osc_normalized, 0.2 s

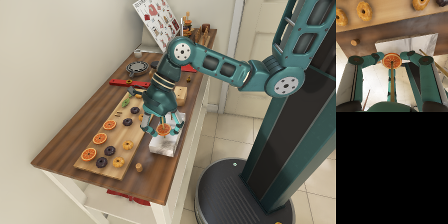R 388 -84 922, 0 0 -100, -97 -24 0, 44, tips 0 -30 152, 26 15 152, -26 15 152. Base. Camera 478 296 1356, -20 -70 -69, -94 34 -7

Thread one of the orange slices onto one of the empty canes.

[0.000, 0.000, 0.002, 0.000, 0.000, 0.000, 0.60, 0.000, -0.019, 0.009, 0.021, 0.022, 0.012, -0.026, 0.011, 0.012, 0.000, 0.000, 0.000]
